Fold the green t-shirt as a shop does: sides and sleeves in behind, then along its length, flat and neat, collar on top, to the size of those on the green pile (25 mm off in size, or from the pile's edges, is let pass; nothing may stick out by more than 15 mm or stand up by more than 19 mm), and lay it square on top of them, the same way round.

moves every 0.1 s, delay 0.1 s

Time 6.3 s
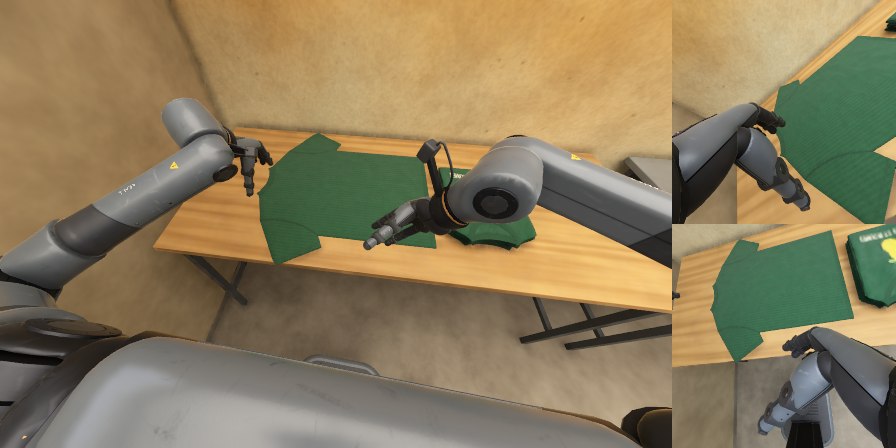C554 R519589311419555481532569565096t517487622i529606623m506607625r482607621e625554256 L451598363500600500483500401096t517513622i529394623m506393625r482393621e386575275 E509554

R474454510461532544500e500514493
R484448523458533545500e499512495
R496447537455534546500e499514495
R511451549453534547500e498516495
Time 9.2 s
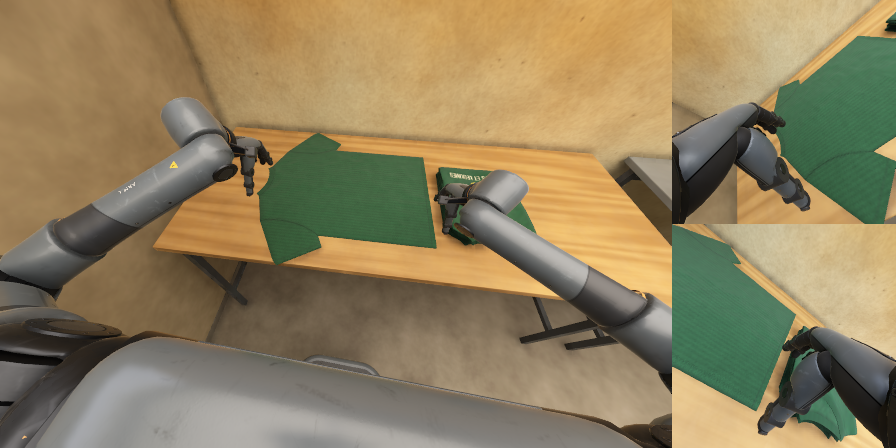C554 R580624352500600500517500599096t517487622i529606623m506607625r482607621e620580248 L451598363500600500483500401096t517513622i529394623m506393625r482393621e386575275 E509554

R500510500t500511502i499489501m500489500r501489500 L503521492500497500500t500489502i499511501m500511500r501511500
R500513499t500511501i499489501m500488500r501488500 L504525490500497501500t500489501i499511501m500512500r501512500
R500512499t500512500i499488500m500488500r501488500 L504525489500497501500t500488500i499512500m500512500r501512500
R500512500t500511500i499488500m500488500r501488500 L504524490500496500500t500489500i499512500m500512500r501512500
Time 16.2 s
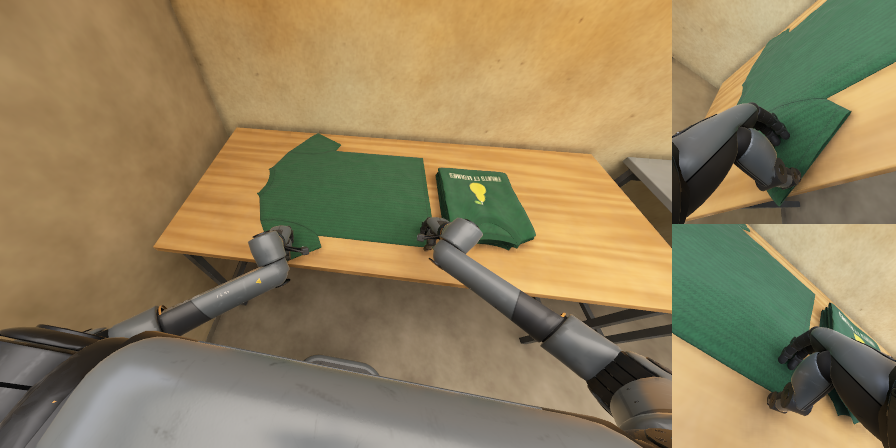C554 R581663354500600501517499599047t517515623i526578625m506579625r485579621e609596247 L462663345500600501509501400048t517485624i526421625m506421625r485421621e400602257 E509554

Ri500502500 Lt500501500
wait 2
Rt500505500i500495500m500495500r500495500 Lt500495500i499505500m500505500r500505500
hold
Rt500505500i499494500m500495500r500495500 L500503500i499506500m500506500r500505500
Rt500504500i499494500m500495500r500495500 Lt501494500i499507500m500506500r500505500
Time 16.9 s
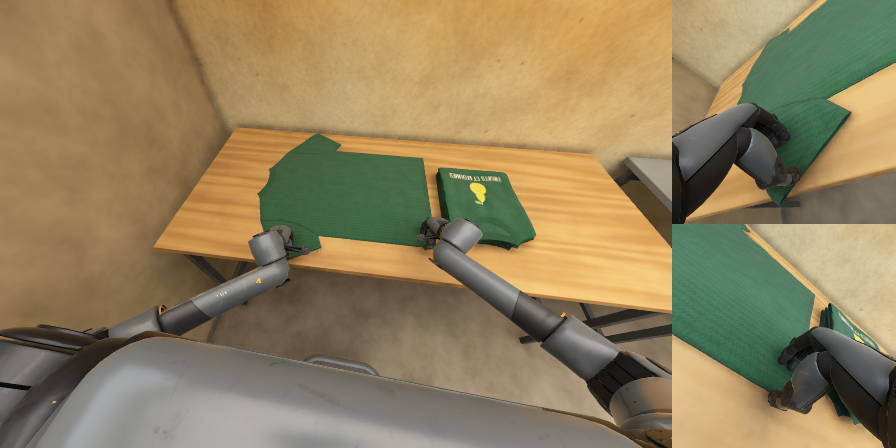C554 R581663354500600501517499599040t517519624i526576625m506575625r485575621e609596247 L462663345500600501509501400042t516483624i526425625m506425625r485425621e400602257 E509554

Rt500504500i499494500m500495500r500495500 Li499507500m500506500r500505500
Ri499493499m500495500r500495500 L499504499t500494499i499507499m500506499r500505500
Rt500504500i499493499m500495500r500495500 Lt500494499i499508499m500506499r500505500
Rt500504500i499494500m500495500r500495500 Lt500494500m500505500r500505500
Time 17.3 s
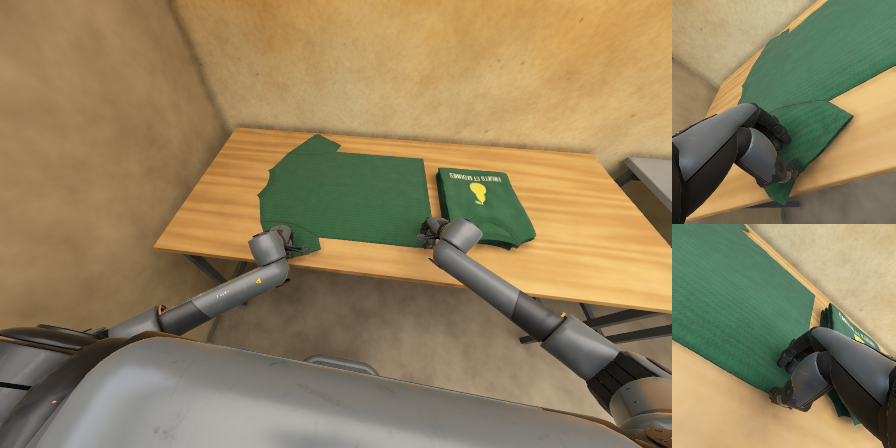C554 R581663354500600501516499599030t517523624i526569625m506570624r485569621e609596247 L462663345500600501509501400030t516478624i525432625m506432624r485431621e400602257 E509554

Rt500504500m500495500r500495500 Li499505500m500504500r500505500
Rt500504500i500495500m500495500r500494500 Lt500495500i500505500m500505500r500505500
Rt500504500i499494500m500495500r500494500 Lt501494500i499505500m500505500r500505500
Rt500504500i499494500m500495500r501494500 Lt501493499i499506499m500505500r500505500
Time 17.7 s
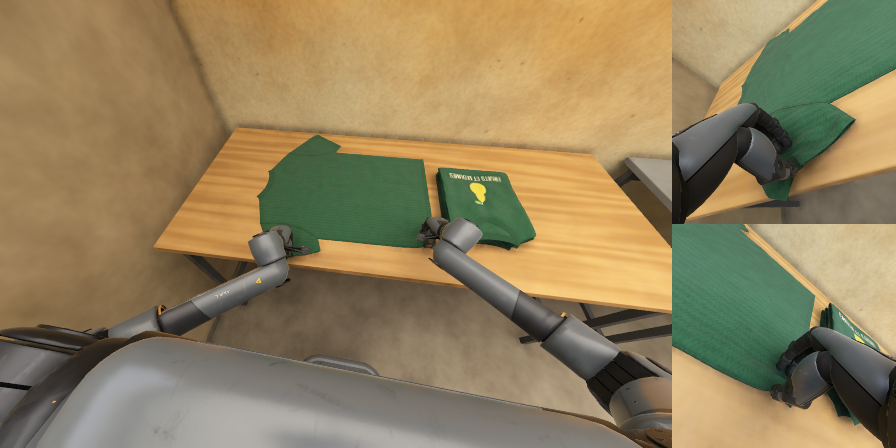C554 R581663354500600501516499599020t517527624i525564625m506564624r486562621e609596247 L462663345500600501509501400020t516473624i525438625m506437624r486438621e400602257 E509554

Rt500505500i499494500m500495500r501494500 Lt501494500i499506500m500505500r500506500
Rt500505500i499493499m500495500r501494500 L500503500t500494500i499506500m500505500r500506500
Rt500505500i499493499m500495500r501494500 Lt500495500i499506500m500505500r501506500
Rt500505500i499494500m500495500r501494500 Lt500494500i499507500m500505500r501506500
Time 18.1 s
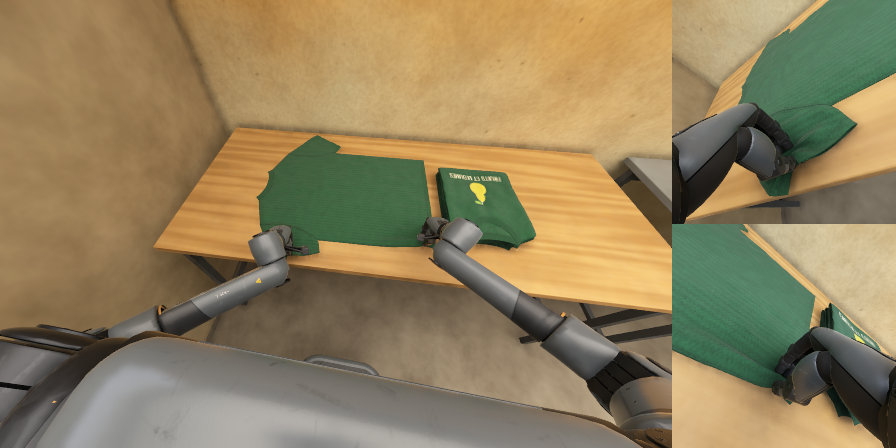C554 R581663354500600501516500599008t517533624i524557625m506558624r487555621e609596247 L462663345500600501509501400007t517467624i524444625m506443625r487445621e400602257 E509554

Rt500505500i500495500m500495500r501494499 L499504500t500494500i499507499m500505500r501506500
Rt500506500i499494499m500495500 Lt500493499i499507498m500506499r500505500
Rt500507500i499494499m500495500 L499504499t500497499m500506499
R500505499i500498499m500494500r500499500 Lt501487496i499508497m500504498
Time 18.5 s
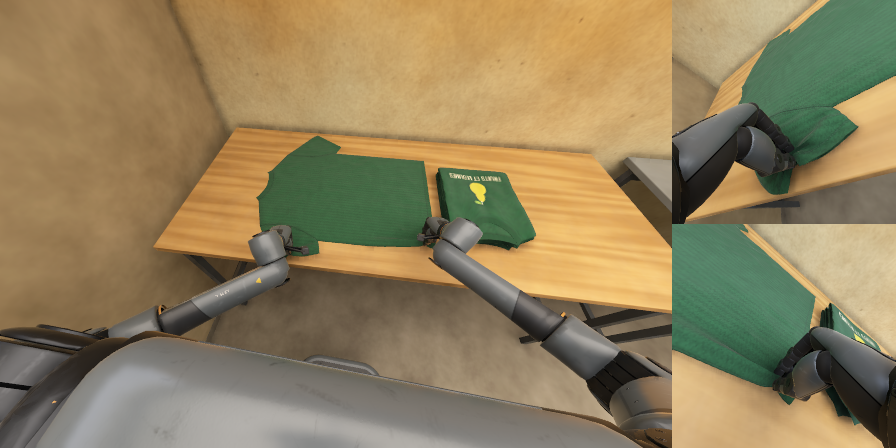C554 R580663354500600500516500599001t517535625i524553625m506553625r487548621e609596247 L462663345500600501509501400002t516466625i524448625m506447626r487451622e400602257 E509554

Rt501512497i499493498m500497499 Lt503472489i499516494m500507496
Rt503529489i499483494m500492496 Lt506459480i498523489m500511493
R501505499t506542479i498475488m500488493 Lt507456477i498526487m500513493
R501504499t507546474i498473486m500485492
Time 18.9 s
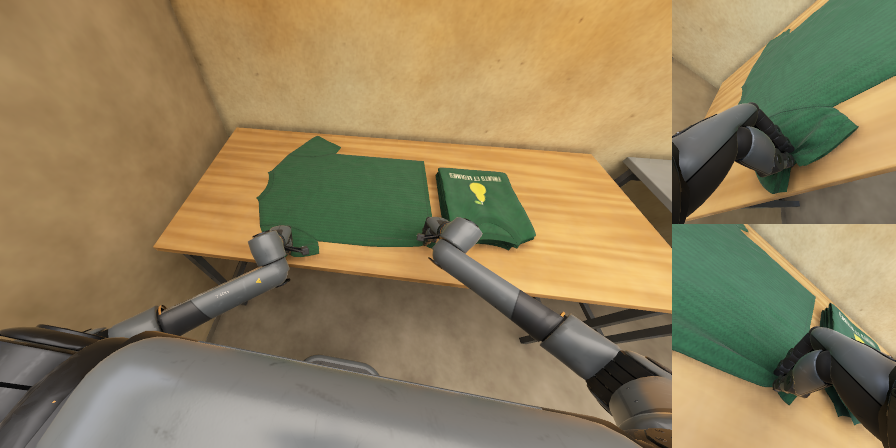C554 R580663354500600500516500599000t516536625i524552625m506552625r487548621e609596248 L462663345500600501509501400000t515463624i524449625m506448625r487452621e400602257 E509554

Lt508458477
Rt507545475 Li498526486
hold
R501505499
hold
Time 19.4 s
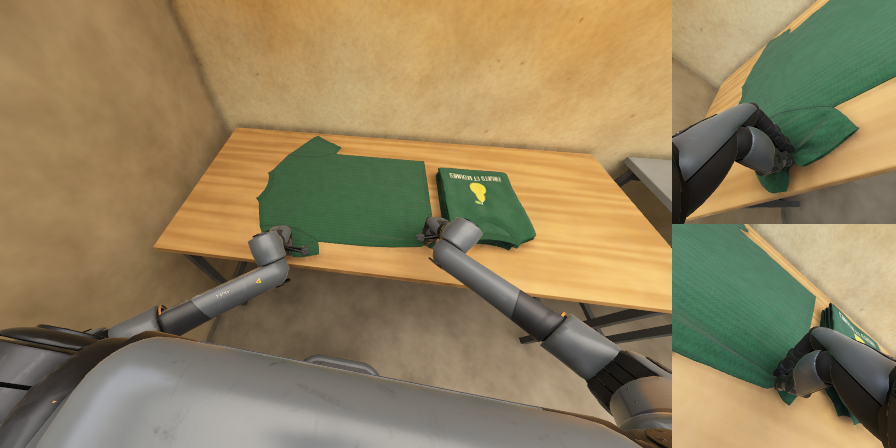C554 R580663354500600500516500599000t514538624i524551625m506552625r487548621e609596247 L462663345500600501509501400000t514462624i524449625m506447625r487452621e400602257 E509554

hold
R501504499 Lm500514492
hold
hold
hold
R501505499
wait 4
R501504499
hold
hold
R501505500
hold
R501504499
hold
hold
hold
R501502499 L499502500
R501499499 L499499499
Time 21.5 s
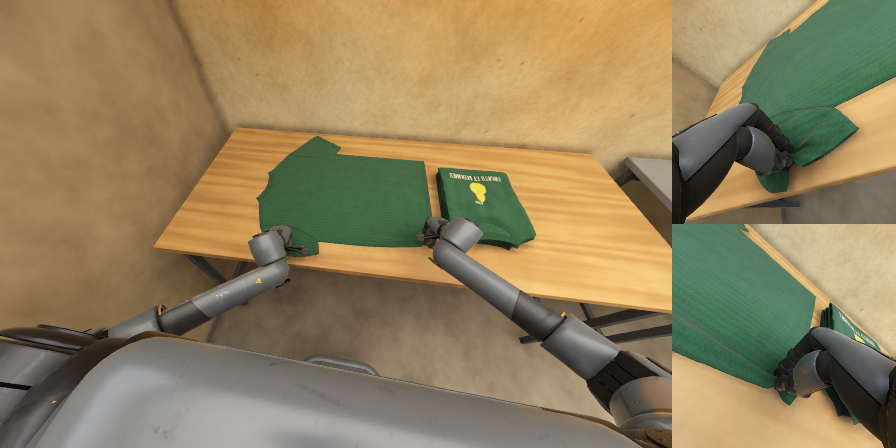C554 R580663354500600500516500599000t514538624i524551625m506552625r487548621e609596247 L462663345500600501509501400000t514462624i524449625m506447625r487452621e400602257 E509554

R500496499 L499497499499500500500
R500494498 L499495498
R499494498m500485492 L498494497
R499495498 L498495497
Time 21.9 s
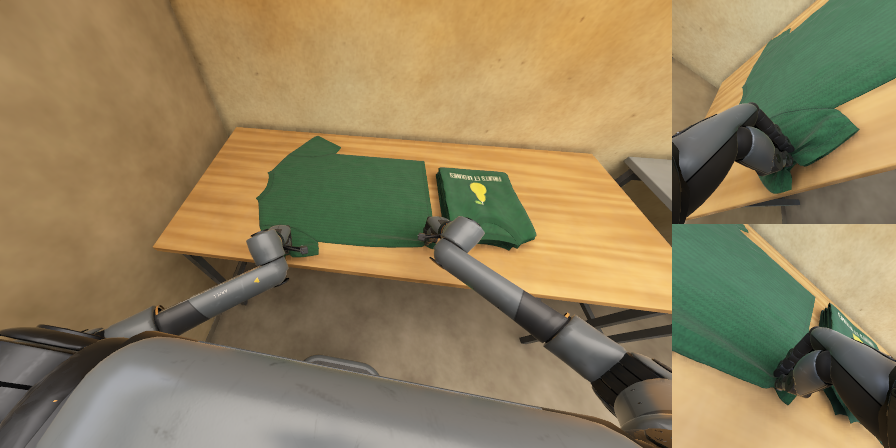C554 R580661353500600500516500599000t514538624i524551625m506553626r487548621e610595246 L461661344500600500509500400000t514462624i524449625m506447625r487452621e399602256 E509554

R499496497 L498496497
R498497496 L498496496
R497497495 L497496495
R497496494 L496496494
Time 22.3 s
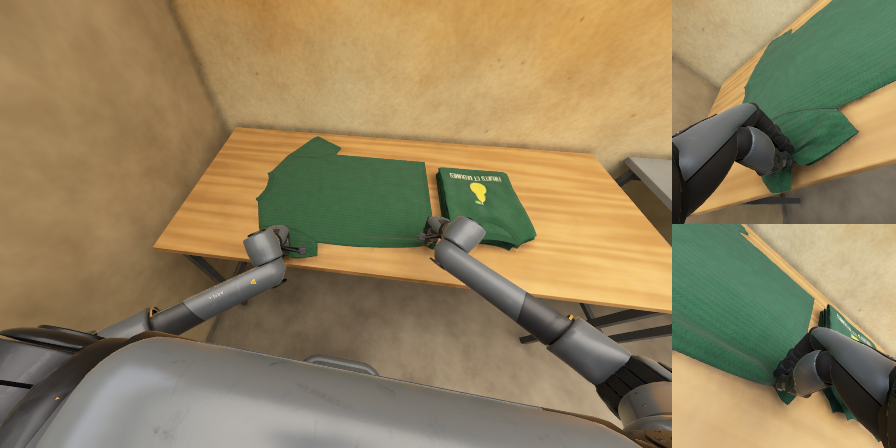C554 R579660351500600499517501599000t514538624i524551625m506553626r487548621e611595245 L460659342500600500509500400000t514462624i524449625m506447625r487452621e398601255 E509554

R496496492 L495496492499501500500
R494498491 L495497491
R493499491 L495497491500501500500
R494499491 L495498492
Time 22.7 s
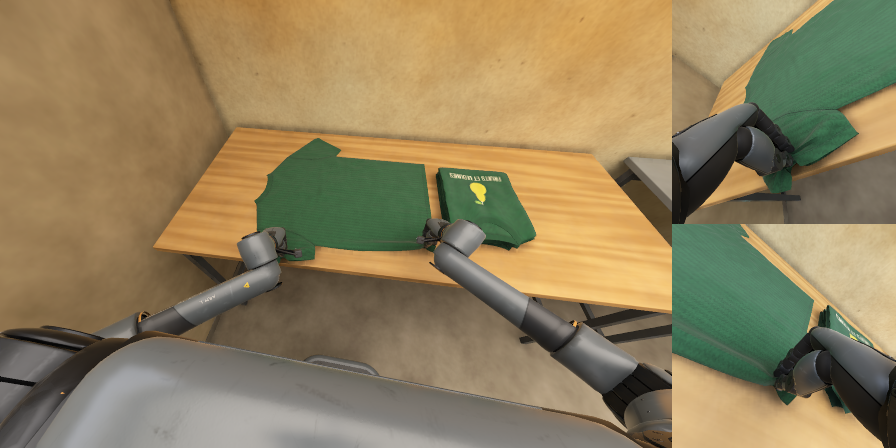C554 R577659348500600500517500599000t514538624i524551625m506553626r487548621e611595243 L458657339500600499509499400000t514462624i524449625m506447625r487452621e395599253 E509554

R496499494 L497499495
hold
R500500500
L500500500
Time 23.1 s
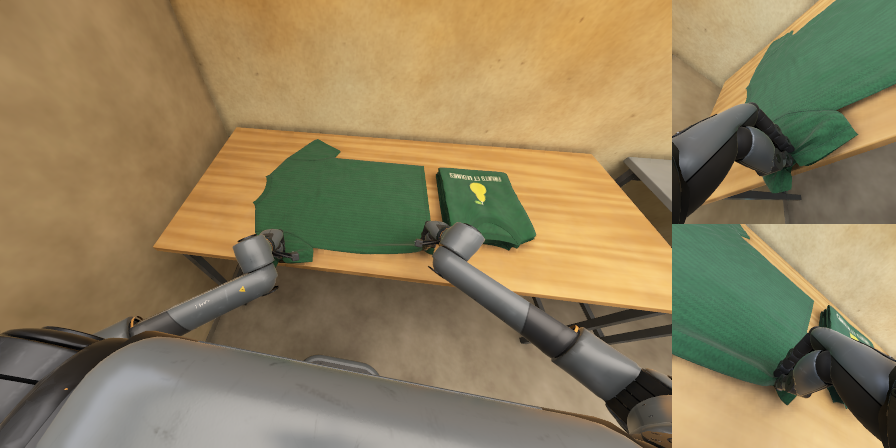C554 R576658346500600500517500599000t514538624i524551625m506553626r487548621e612595241 L457657337500600500508500400000t514462624i524449625m506447625r487452621e394598251 E509554

hold
hold
L499500499
L499501499
hold
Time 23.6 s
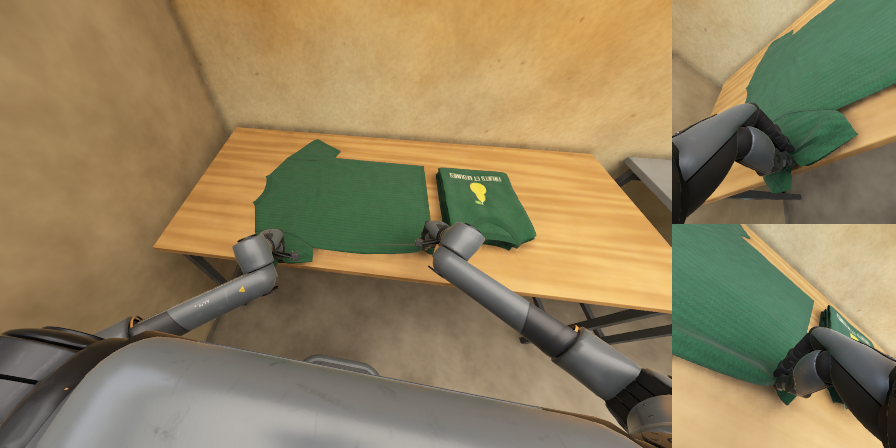C554 R576658346500600500517500599000t514538624i524551625m506553626r487548621e612595241 L457657337500600499508499400000t514462624i524449625m506447625r487452621e394597251 E509554

L500500499
hold
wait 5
R498500496 L497499497500501500500
R495499493 L495498493
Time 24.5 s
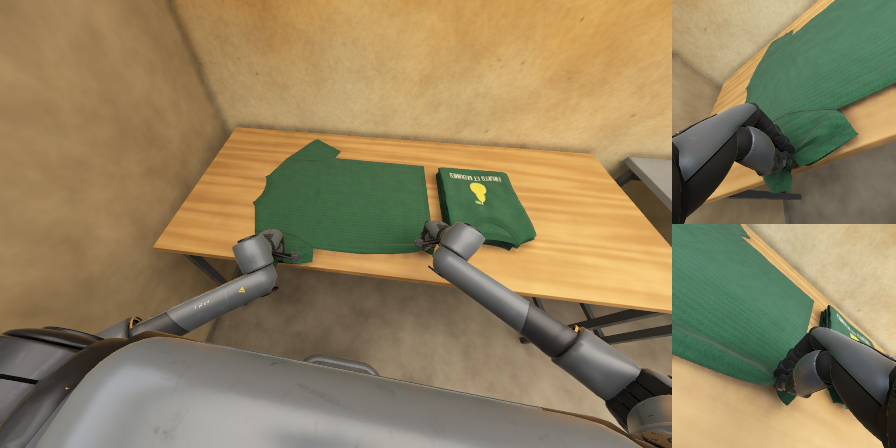C554 R576658346500600500517500599000t514538624i524551625m506553626r487548621e612595241 L457657337500600499508499400000t514462624i524449625m506447625r487452621e394597250 E509554

R494499492 L494498491500501500500
R494499492 L494499491500502500500
R494499492 L494499492
R494499492 L494498492500501500500
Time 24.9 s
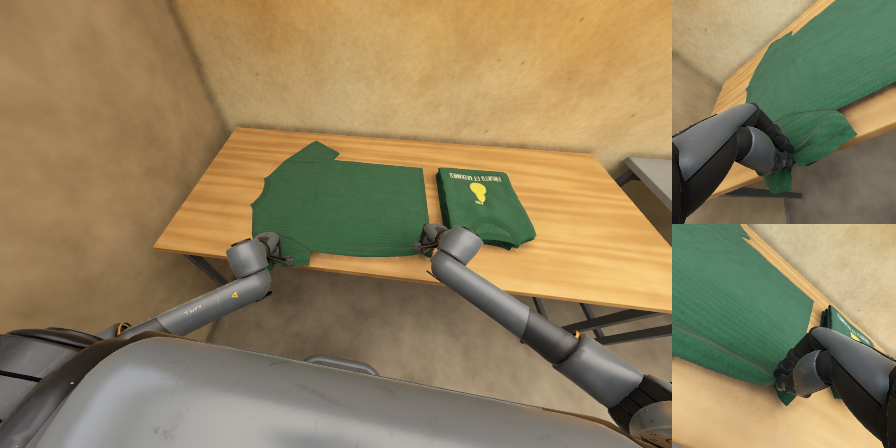C554 R574658343500600500517500599000t514538624i524551625m506553626r487548621e612595239 L455656334500600499506499400000t514462624i524449625m506447625r487452621e391595247 E509554

R494500492 L494498492501501500500
R494499492 L494498492500502501500e492490495
R494499491 L494498492e492490496
R494499492 L494499492500501500500e493491494
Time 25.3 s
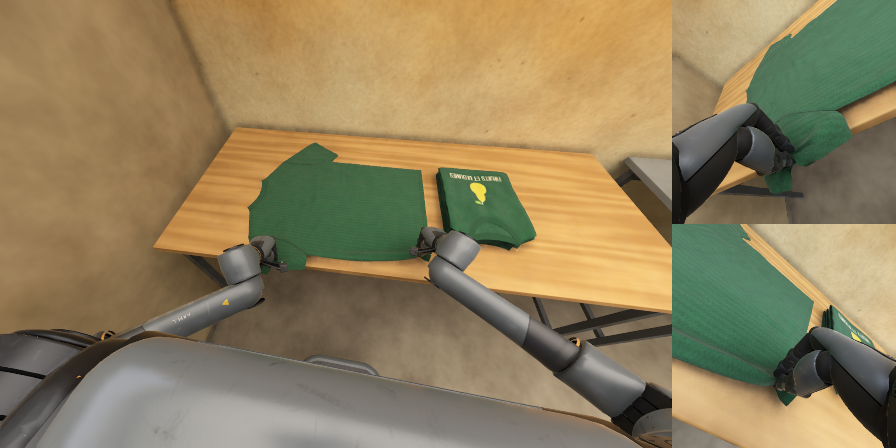C554 R571658339500600500517500599000t514538624i524551625m506553626r487548621e611596237 L452656330499600500504500400000t514462624i524449625m506447625r487452621e388591244 E509554

R494499492 L494499492
R494499492 L494498492500502500500
R494499492 L493498492
R495500492500500501500 L494499492500501500500
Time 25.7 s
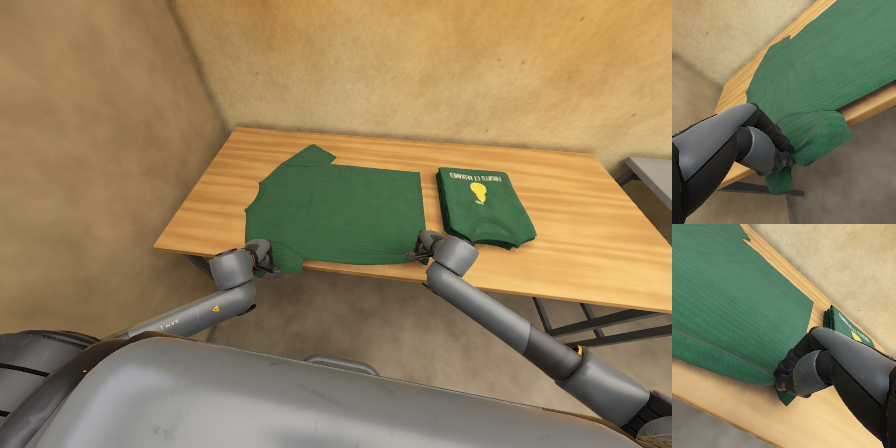C554 R568657336500600500517500599000t514538624i524551625m506553626r487548621e611596235 L449655327499600500502500400000t514462624i524449625m506447625r487452621e386587241 E509554

R497500495 L497499495500501500500
R499499499
hold
hold
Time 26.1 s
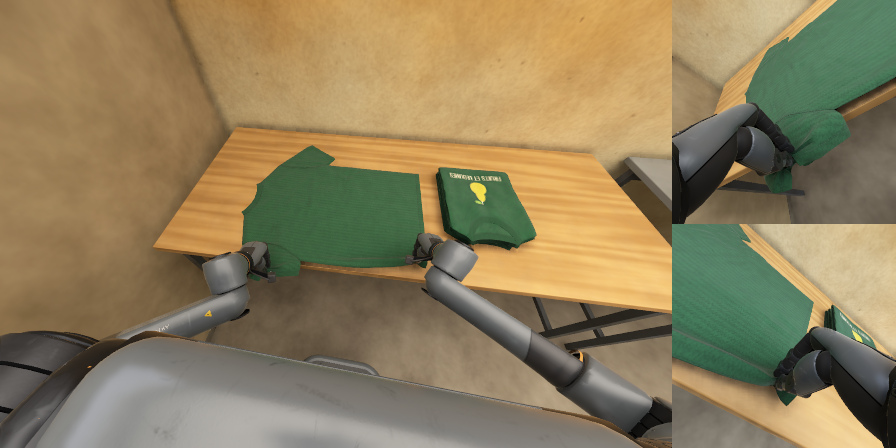C554 R567657334499600500517500599000t514538624i524551625m506553626r487548621e611597233 L448654325500600500501500400000t514462624i524449625m506447625r487452621e384584239 E509554

hold
hold
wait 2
R501499501498500500500 L500492503499501500500
R501497502496500500500e503495510 L500485507
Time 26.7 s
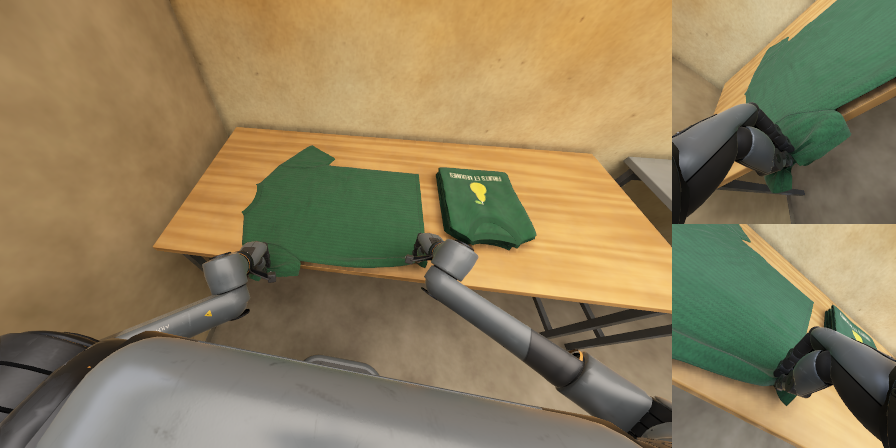C554 R567657334499600500517500599000t514538624i524551625m506553626r487548621e611597233 L448654325500600500501500400000t514462624i524449625m506447625r487452621e384584239 E509554

R501496504495500500500 L501483509498502500500
R501496504495500501500 L501484510497502500500
R501496504494500501500 L501484511497502500500
R501496504494500501500 L502484512498502500500
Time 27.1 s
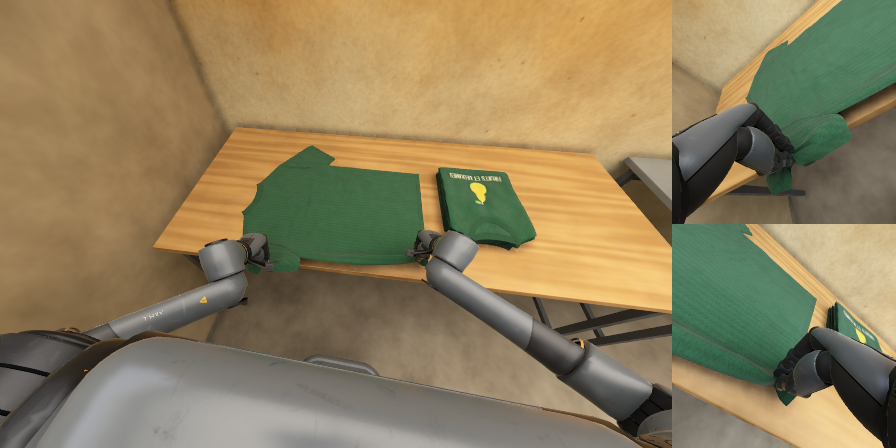C554 R567655335499600493517507598000t514538624i524551625m506552626r487548621e612595237 L448648328500600497498497400000t514462624i524449625m506447625r487452621e382581244 E509554

R501496504495500501500 L502485513498502500500
R501497505495500501500 L502486514498502500500
R501497505495500500500 L503487515498502499500
R501497505495500500500 L502487515498502500500
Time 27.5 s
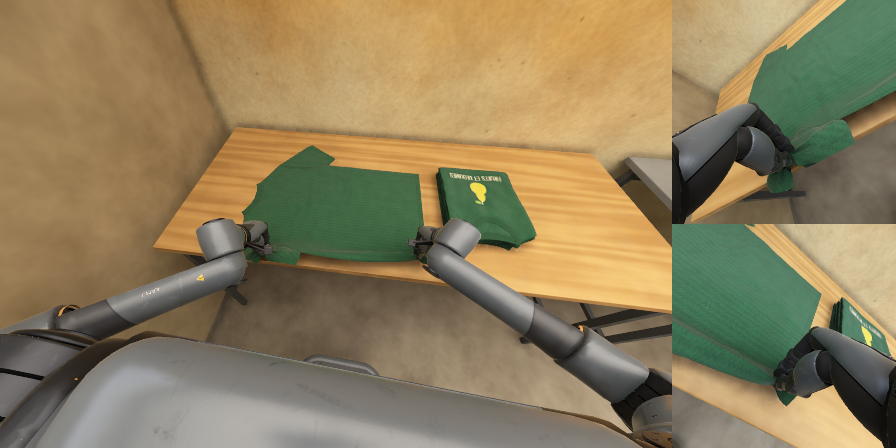C554 R568654336497599485516516597000t514538624i524551625m506552626r487548621e612594242 L449641333499600494495494400000t514462624i524449625m506447625r487452621e382579251 E509554

R501497505494500501500 L502487517497502500500
R501497506494500501500 L503488519496502500500
R501497507494500501500 L504488522495502501500e504497527
R501497508494500501500 L505488523495503501500
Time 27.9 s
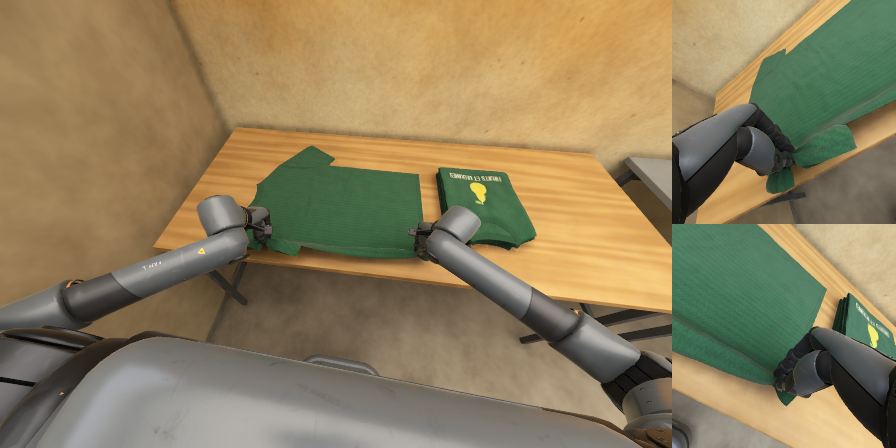C554 R568653338496597476516524596000t514538624i524551625m506552626r487548621e612593248 L450636341499599489492489401000t514462624i524449625m506447625r487452621e382579259 E509554

R502497508495500501500 L504488525496503500500
R502497508495500501500 L504489526496502500500
R502497508494500501500 L504490526495502500500
R501498508494500500500 L505492526495503500500
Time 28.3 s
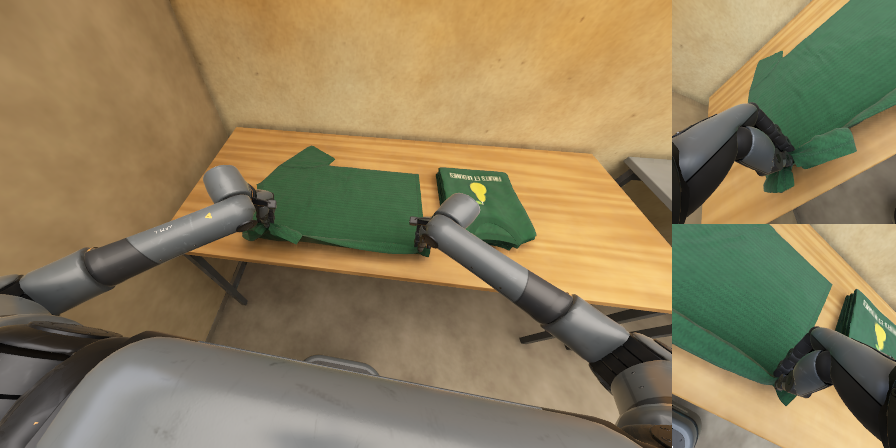C554 R569651341494595468516532593000t514538624i524551625m506552626r487548621e610592253 L452631351498598482488482402000t514462624i524449625m506447625r487452621e386578271 E509554

R501499508494500500500 L505494525496503500500
R502500508494500501500 L504497524496503501500
R501500507495500501500 L504498522497503501500
R501500507495500501500 L504499520499503500500
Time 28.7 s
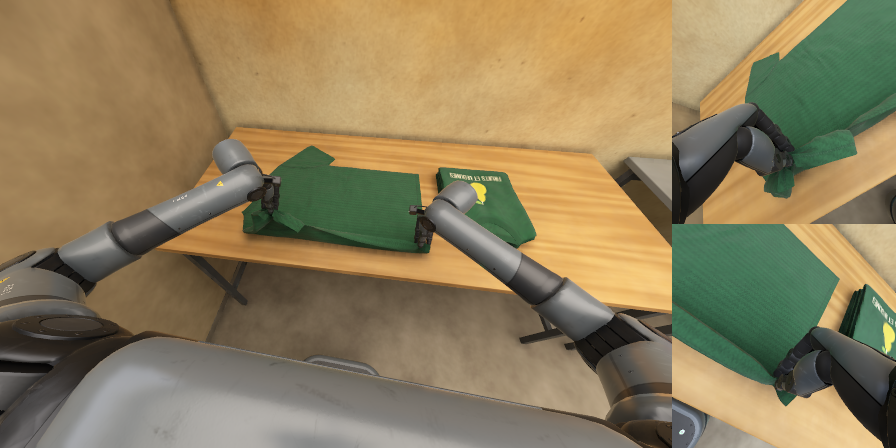C554 R569651345493591459516541590000t514538624i524551625m506552626r487548621e608591260 L454629362496597475484474405000t514462624i524449625m506447625r487452621e392579282 E509554

R502501507494500501500 L503501518499503500500
R502501507495500501500 L503503519499503500500
R501501507495500501500 L503504519499503500500
R501502507494499501500 L503505518498502500500
